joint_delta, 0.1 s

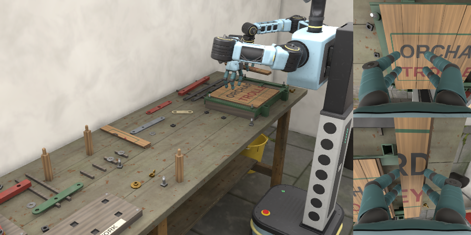R joints 93 47 -92 107 -92 93 -29, 462 -183 952, 3 -8 -100, -1 -100 8, 42, tips 19 -29 130, 19 30 131, -19 29 131, -19 -29 131. L joints 103 43 -103 120 -84 82 -14, 389 115 946, 0 0 -100, 0 -100 0, 46, tips 19 32 131, 19 -31 131, -19 -31 131, -19 32 131. Torso joints 675. Base. Camera -458 1694 1593, 55 -72 -42, -80 -60 -1

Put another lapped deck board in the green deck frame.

R494456499524499492562485t500513496i500480495m500476493r500522493 L500500500501500500500500t500500500i500500500m500501500r500500500 B500500500
